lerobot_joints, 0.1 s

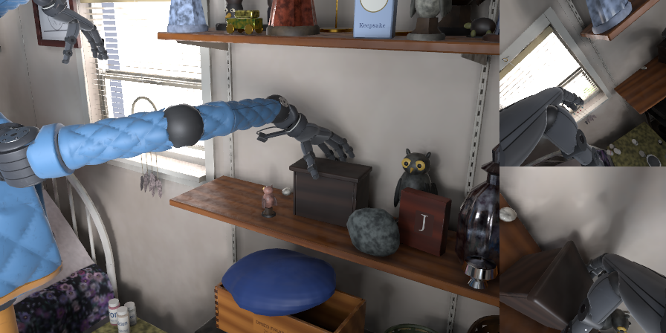R joints 107 51 -117 52 -113 49 -172, 643 -627 139, -1 -56 -83, 100 -8 5, 96, tips 18 -17 120, 28 99 125, 6 99 124, -19 113 117. L joints 141 11 -84 88 104 -99 78, 366 -14 422, 0 0 -100, -100 0 0, 96, tips 17 13 122, 29 -106 123, 6 -107 125, -18 -107 121. Torso joints 663. Camera -473 -1193 563, 76 57 -32, 59 -81 -2
{"right_j1.pos": 106.7, "right_j2.pos": 50.9, "right_j3.pos": -116.6, "right_j4.pos": 52.3, "right_j5.pos": -112.8, "right_j6.pos": 49.1, "right_j7.pos": -171.7, "right_grip.pos": 100, "right_thumb_x.pos": 18.2, "right_thumb_y.pos": -17.4, "right_thumb_z.pos": 119.6, "right_index_x.pos": 28.3, "right_index_y.pos": 98.7, "right_index_z.pos": 125.3, "right_middle_x.pos": 5.6, "right_middle_y.pos": 98.9, "right_middle_z.pos": 124.3, "right_ring_x.pos": -18.6, "right_ring_y.pos": 112.7, "right_ring_z.pos": 117.4, "left_j1.pos": 141.3, "left_j2.pos": 11.4, "left_j3.pos": -84.0, "left_j4.pos": 87.9, "left_j5.pos": 103.7, "left_j6.pos": -99.1, "left_j7.pos": 78.4, "left_grip.pos": 100, "left_thumb_x.pos": 16.8, "left_thumb_y.pos": 12.6, "left_thumb_z.pos": 122.0, "left_index_x.pos": 29.1, "left_index_y.pos": -105.9, "left_index_z.pos": 123.5, "left_middle_x.pos": 5.6, "left_middle_y.pos": -106.9, "left_middle_z.pos": 124.6, "left_ring_x.pos": -18.0, "left_ring_y.pos": -107.0, "left_ring_z.pos": 121.0, "t1.pos": 663.1}

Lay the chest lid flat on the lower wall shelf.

{"right_j1.pos": 108.5, "right_j2.pos": 51.9, "right_j3.pos": -116.6, "right_j4.pos": 54.3, "right_j5.pos": -114.0, "right_j6.pos": 50.4, "right_j7.pos": -170.8, "right_grip.pos": 88, "right_thumb_x.pos": 20.7, "right_thumb_y.pos": -7.2, "right_thumb_z.pos": 122.6, "right_index_x.pos": 26.6, "right_index_y.pos": 85.9, "right_index_z.pos": 127.6, "right_middle_x.pos": 5.6, "right_middle_y.pos": 82.7, "right_middle_z.pos": 123.7, "right_ring_x.pos": -19.0, "right_ring_y.pos": 113.1, "right_ring_z.pos": 117.8, "left_j1.pos": 141.4, "left_j2.pos": 11.6, "left_j3.pos": -83.9, "left_j4.pos": 88.1, "left_j5.pos": 103.8, "left_j6.pos": -99.2, "left_j7.pos": 78.5, "left_grip.pos": 100, "left_thumb_x.pos": 16.8, "left_thumb_y.pos": 12.6, "left_thumb_z.pos": 122.0, "left_index_x.pos": 29.1, "left_index_y.pos": -105.9, "left_index_z.pos": 123.5, "left_middle_x.pos": 5.6, "left_middle_y.pos": -106.9, "left_middle_z.pos": 124.6, "left_ring_x.pos": -18.0, "left_ring_y.pos": -107.0, "left_ring_z.pos": 121.0, "t1.pos": 663.1}
